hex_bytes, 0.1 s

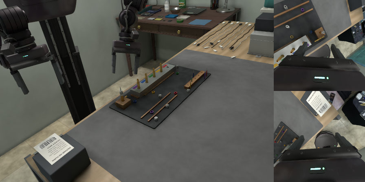R -348 318 594, 12 99 -13, -98 10 -15, 110. L -104 404 795, -20 91 -36, -93 -30 -23, 83. Base. Camera 539, -7 54 84, 99 13 0

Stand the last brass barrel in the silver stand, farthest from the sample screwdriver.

80080080080080080000080884B87286F7AE7443F2800800800
